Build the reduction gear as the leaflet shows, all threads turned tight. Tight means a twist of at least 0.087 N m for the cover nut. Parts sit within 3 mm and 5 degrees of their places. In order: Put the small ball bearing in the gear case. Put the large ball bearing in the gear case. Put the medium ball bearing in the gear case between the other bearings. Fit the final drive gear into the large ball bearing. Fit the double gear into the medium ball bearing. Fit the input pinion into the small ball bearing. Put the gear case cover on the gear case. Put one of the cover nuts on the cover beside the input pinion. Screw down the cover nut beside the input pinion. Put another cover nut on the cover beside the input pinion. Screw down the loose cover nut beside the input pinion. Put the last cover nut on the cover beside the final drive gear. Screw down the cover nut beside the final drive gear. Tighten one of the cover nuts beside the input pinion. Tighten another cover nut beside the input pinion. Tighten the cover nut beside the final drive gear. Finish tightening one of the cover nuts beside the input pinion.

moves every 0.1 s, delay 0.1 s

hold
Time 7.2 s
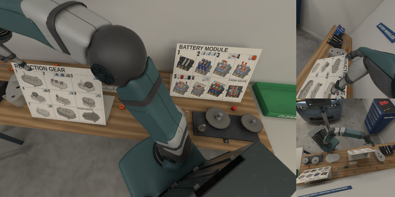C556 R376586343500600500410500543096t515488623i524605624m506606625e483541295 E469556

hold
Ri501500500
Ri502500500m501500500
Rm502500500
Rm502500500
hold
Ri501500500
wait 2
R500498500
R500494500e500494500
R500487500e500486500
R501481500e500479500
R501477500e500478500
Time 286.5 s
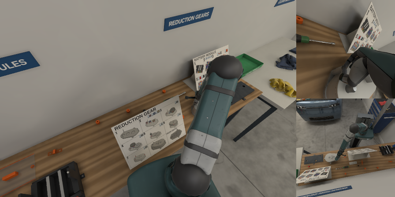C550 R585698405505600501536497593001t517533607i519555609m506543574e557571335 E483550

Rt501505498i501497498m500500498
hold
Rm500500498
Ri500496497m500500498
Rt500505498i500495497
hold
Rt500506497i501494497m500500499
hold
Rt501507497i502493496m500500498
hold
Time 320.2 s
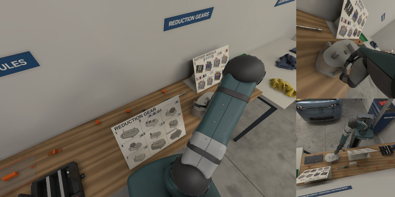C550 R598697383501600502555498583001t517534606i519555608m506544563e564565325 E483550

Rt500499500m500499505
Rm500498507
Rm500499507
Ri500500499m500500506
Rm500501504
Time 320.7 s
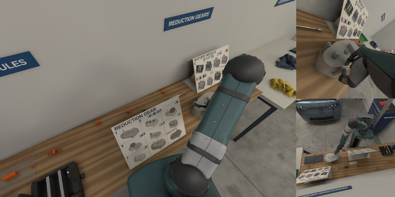C550 R598697383501600502555498583006t517532606i518562608m506543570e564565325 E483550

hold
hold
Rm500500501
R501500498
hold
hold
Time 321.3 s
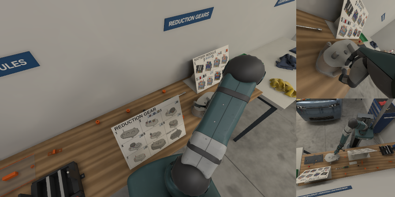C550 R598697382501600502555498583006t517532606i518562608m506543574e564565325 E483550

hold
hold
R500497500
R500493500
R500487500
R500481500
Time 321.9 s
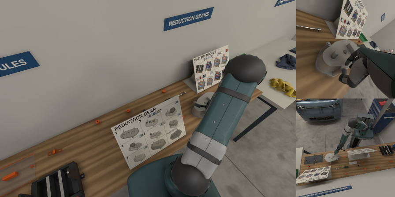C550 R598696382501600502555498583006t517532606i518562608m506543574e564564325 E483550

R500479499
R500482499
R500489500
hold
hold
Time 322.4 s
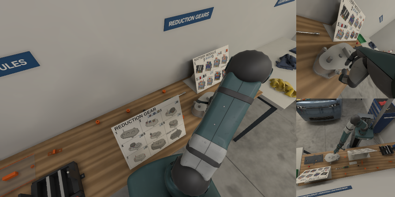C550 R598688382501600502555498583006t517532606i518562608m506543574e561558320 E483550

hold
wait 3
R501505499500501500500t500497500i499503500
R502511497
R503514496500501500500
R503514497
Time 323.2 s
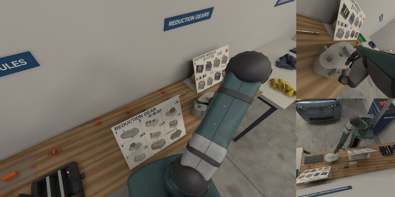C550 R598690381501600502556498583010t517530606i518565608m506543574e562559321 E483550

R502512498
R501510498
R500507499
R500505500
R500504500
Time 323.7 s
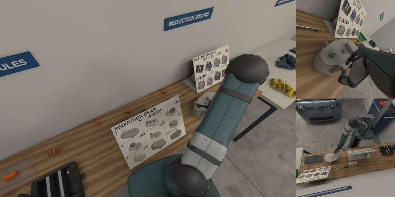C550 R599696381501600502557498582010t517529606i517565608m506543574e564563323 E483550

R500504500
R500504500
R500504500
hold
hold
